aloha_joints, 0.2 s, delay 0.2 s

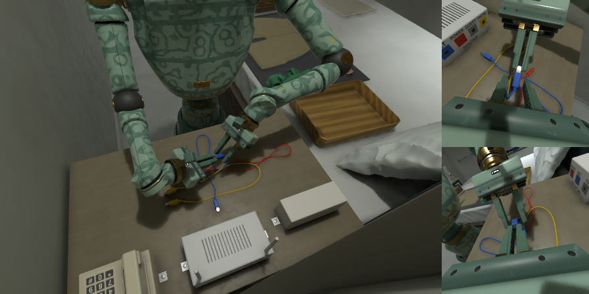R joints 34 2 -17 69 122 -130 -35, 424 -7 102, -42 80 -43, 91 40 -13, 7. L joints 50 42 -81 117 50 -48 31, 406 29 91, 33 -63 -70, -88 -47 1, 33. Torso joints 355. Base. Camera 799 -56 702, -57 12 -82, 17 98 2
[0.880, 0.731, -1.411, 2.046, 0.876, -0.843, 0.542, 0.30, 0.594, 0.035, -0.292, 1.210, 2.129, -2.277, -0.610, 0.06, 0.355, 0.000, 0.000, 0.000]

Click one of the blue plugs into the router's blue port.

[0.878, 0.722, -1.412, 2.036, 0.872, -0.841, 0.541, 0.30, 0.634, 0.126, -0.450, 1.199, 2.187, -2.114, 0.133, 0.00, 0.355, 0.000, 0.000, 0.000]
